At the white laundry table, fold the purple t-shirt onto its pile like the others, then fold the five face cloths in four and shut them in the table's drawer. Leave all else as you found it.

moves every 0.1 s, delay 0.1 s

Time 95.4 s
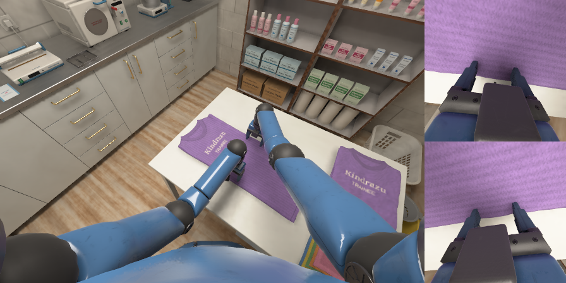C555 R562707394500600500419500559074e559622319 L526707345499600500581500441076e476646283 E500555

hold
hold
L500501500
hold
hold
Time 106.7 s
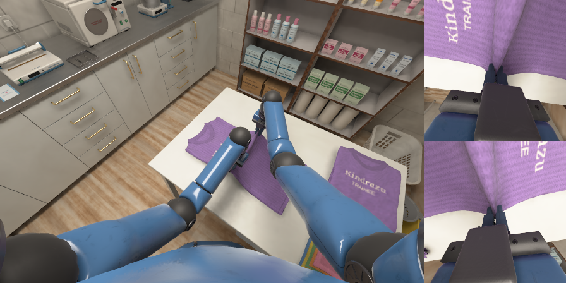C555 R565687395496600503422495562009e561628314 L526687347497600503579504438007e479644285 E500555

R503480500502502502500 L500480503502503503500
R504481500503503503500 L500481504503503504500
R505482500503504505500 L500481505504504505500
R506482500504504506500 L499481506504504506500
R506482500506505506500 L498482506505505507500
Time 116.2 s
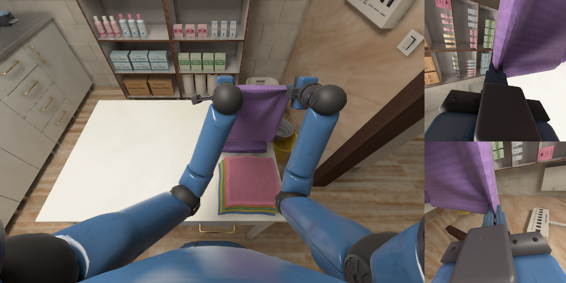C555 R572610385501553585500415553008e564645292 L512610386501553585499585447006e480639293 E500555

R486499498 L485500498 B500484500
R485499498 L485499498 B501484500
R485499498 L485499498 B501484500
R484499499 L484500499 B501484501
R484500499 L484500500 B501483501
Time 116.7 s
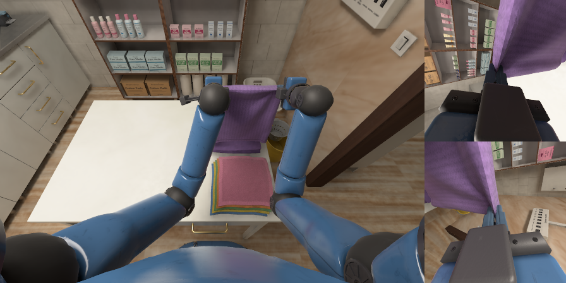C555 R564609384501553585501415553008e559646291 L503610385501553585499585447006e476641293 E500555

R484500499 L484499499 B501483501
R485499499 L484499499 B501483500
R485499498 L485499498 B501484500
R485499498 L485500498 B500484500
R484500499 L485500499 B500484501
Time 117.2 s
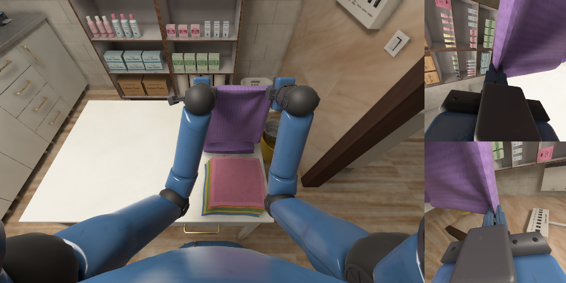C555 R555610384501553585501415553008e555646291 L495610385501553585499585447006e471642293 E500555

R484499498 L484499499 B501484501
R486500498 L485499499 B501485500
R487500499 L486500499500501500500 B501486500
R487500500 L487500499 B501486501
R487499499500501500500 L488499499 B501487501
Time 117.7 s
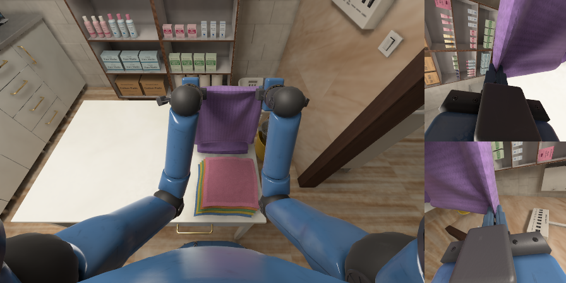C555 R548610383501553585501415553008e551646291 L487610385502553585499585447006e467644293 E500555

R488499499 L489499499 B500488500
R489499499 L489499499 B500489500
R490499498 L490499499 B500490500
R491499498 L491499499 B501491500
R493500499 L492500499 B501492500
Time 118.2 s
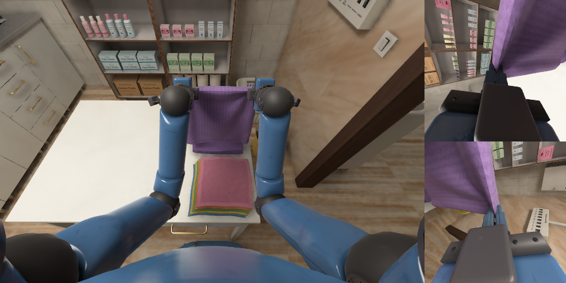C555 R542609383502553585501415553008e548646291 L481609385502553585499585447006e464644293 E500555

R493500500 L493500500 B501492501
R494499500 L494500500 B500494501
R496499499 L495499499 B500495500
R496499499 L496499498 B500496500
R497499499 L497499499
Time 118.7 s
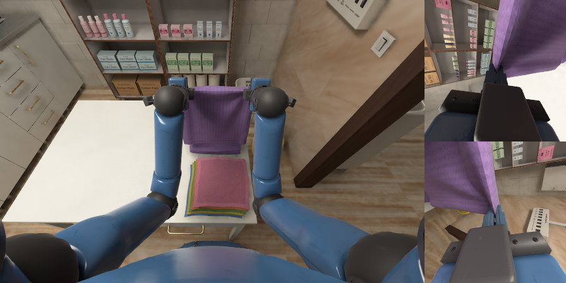C555 R539610383502553585501415553008e546646291 L478610385502553585499585447006e463645293 E500555

hold
L499500500
hold
hold
hold
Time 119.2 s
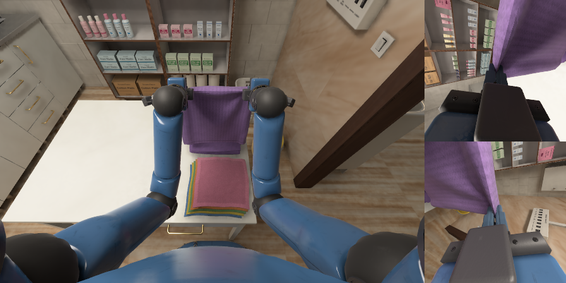C555 R539610383502553585501415553008e547646291 L478610385502553585499585447006e463645293 E500555

hold
hold
hold
hold
hold
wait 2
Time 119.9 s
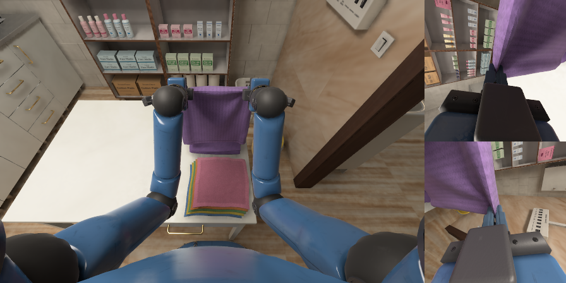C555 R539610383502553585501415553008e546646291 L478610385502553585499585447006e463645293 E500555

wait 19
R500500501 L500499501
R500500503500501501500 L500500503501501500500
R500499505 L500500505
R500499508 L500500508
R500500511501500500500 L500499511
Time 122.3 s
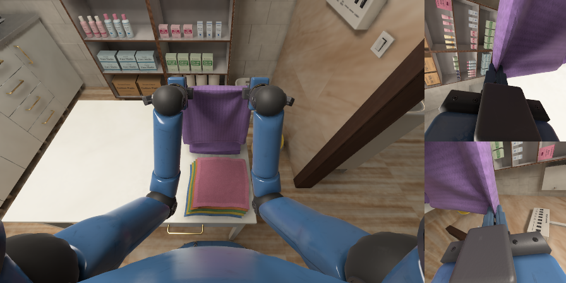C555 R539610386503553585502415553008e546645292 L478610387503553585499585447006e462644294 E500555

R500500514502500500500 L499499514501500500500
R500500516 L499499516502500500500
R500499518502500500500 L500500517
R500499520 L500500519502500501500
R500500521502500501500 L500500522
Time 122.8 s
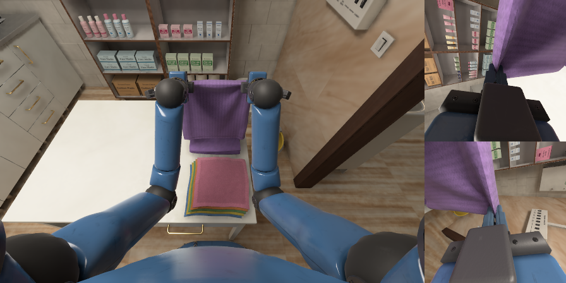C555 R539610395503551586501414551008e546643296 L478610396502551586498586449006e462642297 E500555

R500500523502500501500 L500500523502500500500
R500500525502500500500 L500499524
R500500526502500500500 L499499526502500500500
R500499527503500500500 L499500527503500500500
R500500527 L500500527503500500500
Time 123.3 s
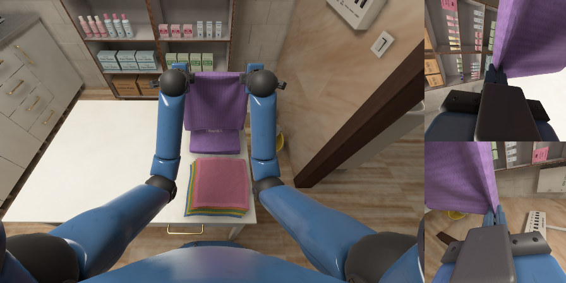C555 R539610409502548588501412548008e547639302 L478610411502548588499588452006e462638303 E500555

R500499528502500501500 L500500528502500500500
R500499529503500501500 L500499529502500500500
R499500529503500500500 L499499529503500500500
R499500529503500500500 L499500528503500500500
R499499529 L499500528
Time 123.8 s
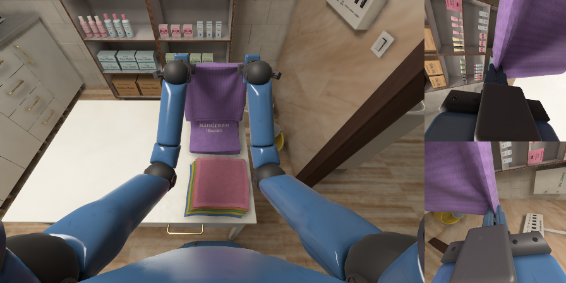C555 R539611426502544590501410544008e547632309 L478611427502544590499590456006e462631311 E500555

R499499528502500500500 L500499529502500500500
R500499528503500500500 L500499528503500500500
R500500528503500500500 L500500527503500500500
R500500527503500500500 L500500527
R500499525 L500499526502500500500
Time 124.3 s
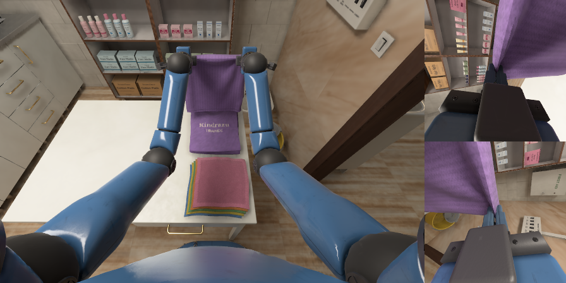C555 R539611442502541591501409541008e547623317 L478611443502541591499591459006e462622319 E500555

R500499524502500501500 L499499524503500500500
R500499523502500501500 L499499523
R500499522502500500500 L500499522502500500500
R500499520502500500500 L500499520
R500499518502500500500 L500499517502500500500
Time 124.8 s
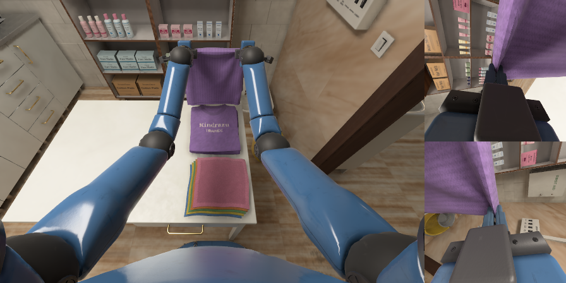C555 R539611455502538592501408538008e547613325 L478611456502538592499592462006e463611326 E500555

R500499516502500500500 L500499515
R499499513 L500500513
R499499510 L500499511501499500500
R500499508501500500500 L500499509
R500499506 L500499506501500500500
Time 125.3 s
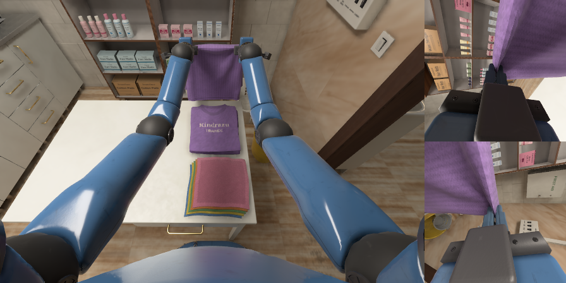C555 R539611462502536593501407536008e547604329 L478611463501536593500593464006e463601331 E500555

R500499504 L500498503
hold
hold
hold
hold
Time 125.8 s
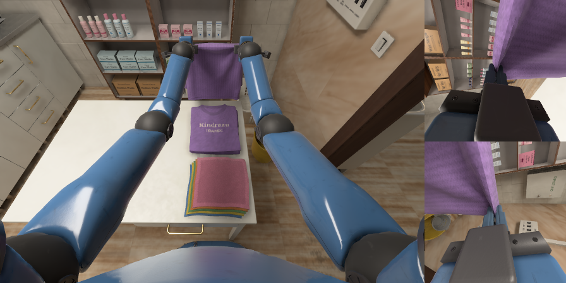C555 R539611463502536593500407536008e547602330 L478611464502536593500593464006e463600331 E500555

hold
hold
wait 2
B499502500
B496506500
R499499499501500500500 B492510500
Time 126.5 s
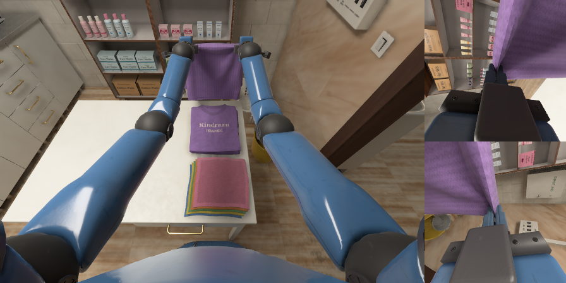C555 R539611463502536593501407536008e546602329 L478611464502536593500593464006e462600331 E500555

B489514500
B487518501
B484523501
B482526500
B480529500
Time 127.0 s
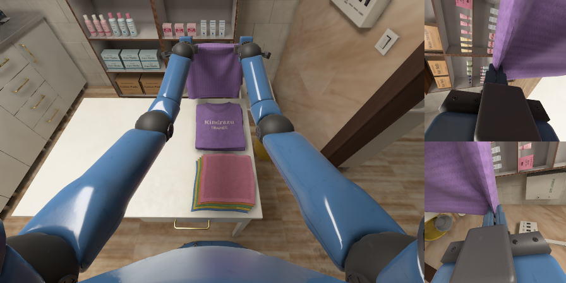C555 R539611463502536593500407536008e545602329 L478611464502536593500593464006e461600330 E500555

B477532501
B474535501
B473538501
B471540501
B469542501
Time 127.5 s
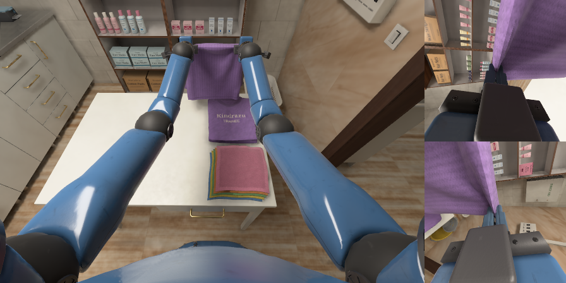C555 R539611463502536593500407536008e544602328 L478611464502536593500593464006e460600330 E500555

B468545500
B467547500
B466548501
B465548502
B465549501
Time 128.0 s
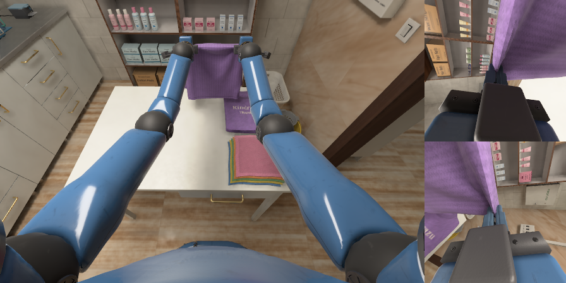C555 R539611463502536593500407536008e544602328 L478611464502536593500593464006e460600329 E500555

B465549501
R501499499 B465549501
B465548501
B466548501
B466547501
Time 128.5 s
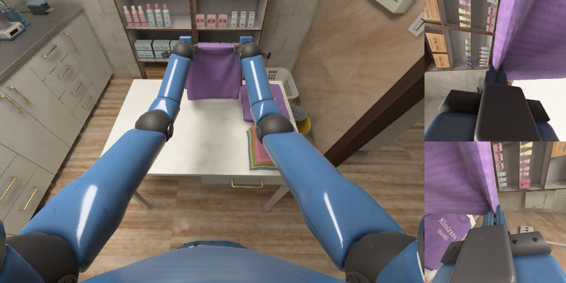C555 R539611463502536593500407536008e544603328 L478611464502536593500593464006e460600329 E500555

B467545501
B469543501
B471542501
B472539500
B473536500
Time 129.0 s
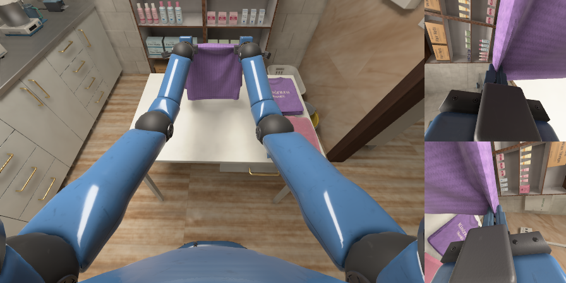C555 R539611463502536593500407536008e545603329 L478611464502536593500593464006e461600330 E500555

B476533501
B478531501
B481527500
B483524500
B486520501
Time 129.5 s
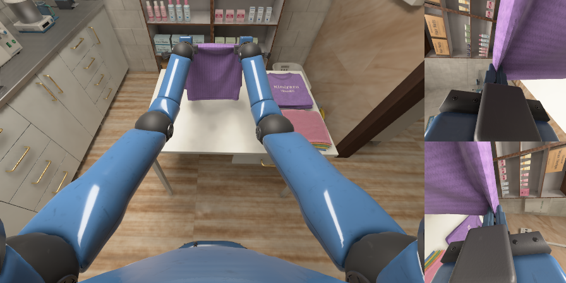C555 R539611463502536593500407536008e546603329 L479611464502536593500593464006e462600331 E500555

B489516501
B492511500
B494507500
B497504500
hold
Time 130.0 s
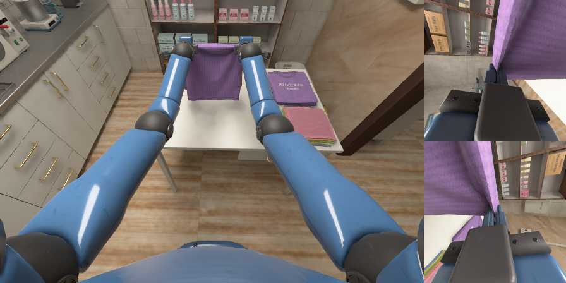C555 R539611463502536593500407536008e547603330 L479611464502536593500593464006e463600331 E500555

hold
hold
hold
hold
hold
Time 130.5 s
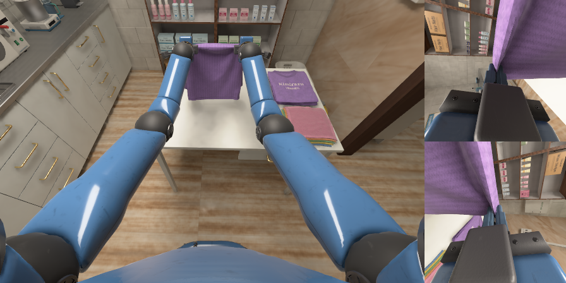C555 R539611463502536593500407536008e547603329 L478611464502536593500593464006e463600331 E500555

hold
hold
hold
hold
hold
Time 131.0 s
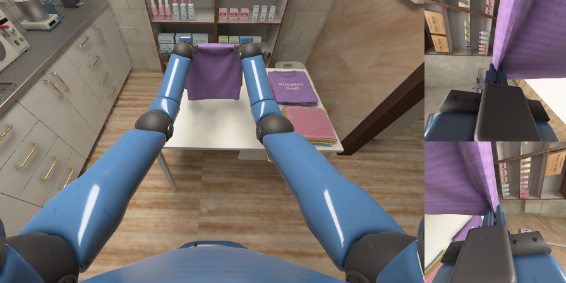C555 R539611463502536593500407536008e547603330 L478611464502536593500593464006e463600331 E500555

hold
L500499499
hold
hold
hold
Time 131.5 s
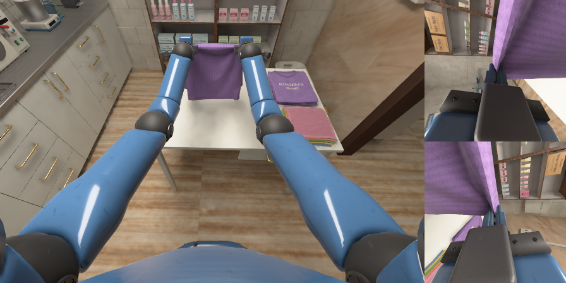C555 R539611463502536593500407536008e547603330 L478611464502536593500593464006e463600331 E500555

hold
hold
hold
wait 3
R499499499 L501499499
R498499499 L502499499
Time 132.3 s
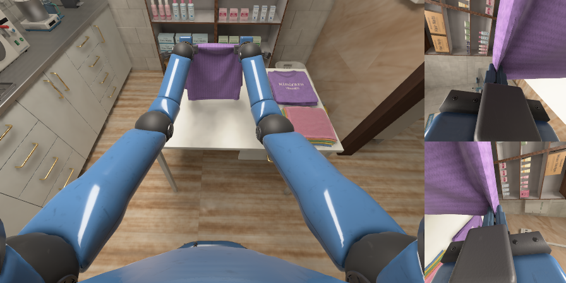C555 R539611463502536593500407536008e547603330 L479611464502536593500593464006e463600331 E500555

R496500499 L504499499
R495499499 L506499500
R494499499 L507499500
R493499499 L508500499501501500500
R492500499 L509500499
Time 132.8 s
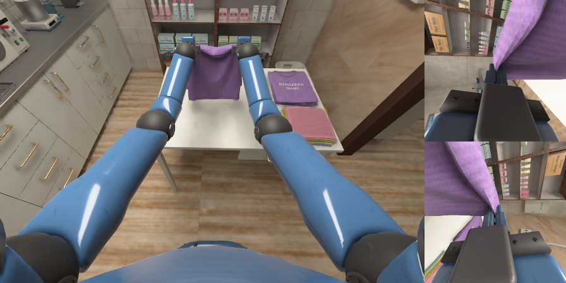C555 R536611463502536593500407536008e545602330 L482611464502536593500593464006e465599331 E500555

R491500499501501500500 L509500499
R491500499 L509499500
R491499499 L509499500500501500500
R492499499500501501500 L509499499
R493499499 L509500499
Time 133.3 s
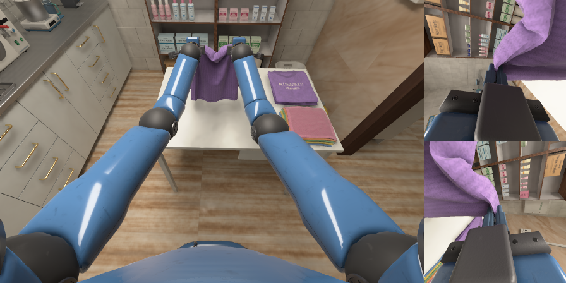C555 R531612463503536593501407536008e542601330 L487612464503536593499593464006e467597332 E500555

R494499499 L508499500
R494499499 L506499500
R495499499 L504499499
L502499499
R499499500 L501499499
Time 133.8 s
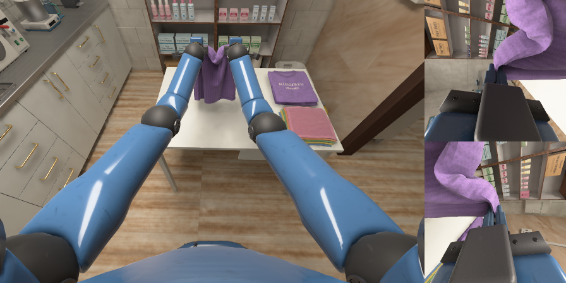C555 R529612463503536593501407536008e541601330 L490612464503536593499593464006e469595332 E500555

hold
hold
hold
hold
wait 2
R501499499
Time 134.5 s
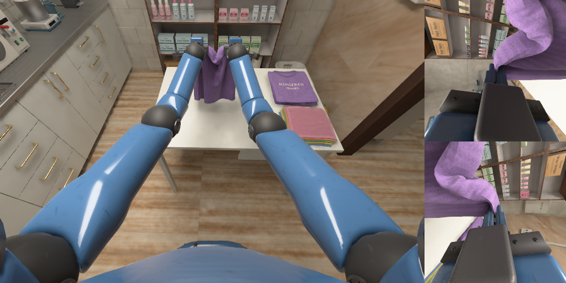C555 R529612463503536593501407536008e541600330 L490612464503536593499593464006e469595332 E500555

hold
hold
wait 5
R501499499 L499499500
R502498499 L497498500
R505497499 L495497499
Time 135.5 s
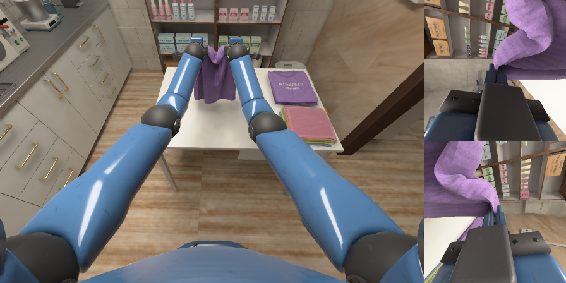C555 R529612463503536593501407536008e541601330 L489612464503536593499593464006e468595332 E500555

R507496499 L494497499
R508496499 L492496499
R509496499 L491495499
R510495499 L490496500
R511495499 L490495500
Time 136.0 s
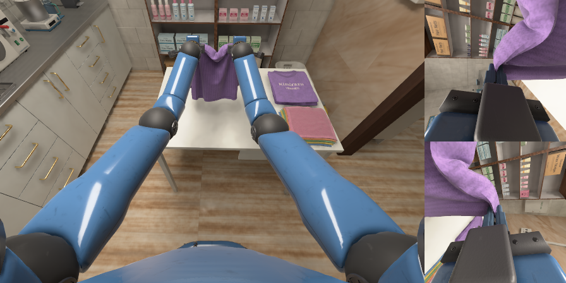C555 R534610463503536593501407536008e543602330 L485610465503536593499593464006e466597332 E500555

R511495499 L490495499
R510495499 L490496499
R508496499 L491496500
R507497500 L492495500
R505497500 L495496500
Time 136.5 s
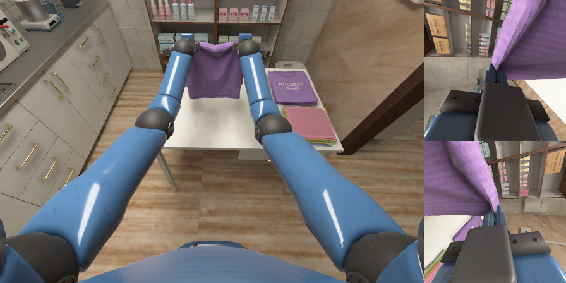C555 R539608463503536593501407536008e546603330 L480608465503536593499593464006e463598332 E500555

R504497499 L497498499
hold
L499499499
hold
hold
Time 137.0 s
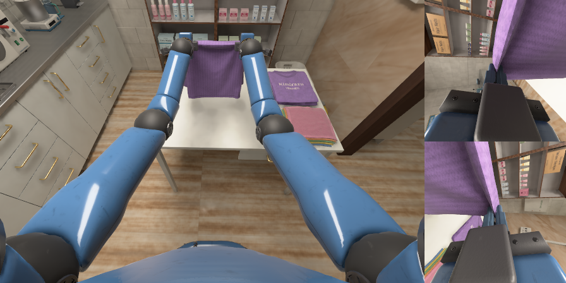C555 R540608463503536593501407536008e546603330 L479608465503536593499593464006e463598332 E500555

R500500500
R500504500e500505500 L500504500e500505500
R500512499e500513500 L500512500e500513500
R500520499e500520499 L500520499e500520500
R500524500e500521499 L500524500e500521499
